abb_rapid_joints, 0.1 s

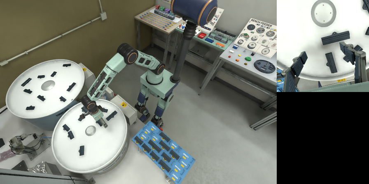R joints 4 39 -1 87 1 55 -4, 581 -45 70, -1 1 -100, -3 -100 0, 103. Torso joints 424. Base. Camera 657 446 1011, -40 -41 -82, -70 72 -3
MoveAbsJ [3.8,38.6,-1.5,87.0,1.4,55.2,-3.8], vmax, fine, tool0;
g_MoveTo 102.6;
Set_torso [423.5];
Set_base [0.0,0.0,0.0];

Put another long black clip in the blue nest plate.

MoveAbsJ [6.7,41.0,-1.7,83.1,1.3,56.4,-6.8], vmax, fine, tool0;
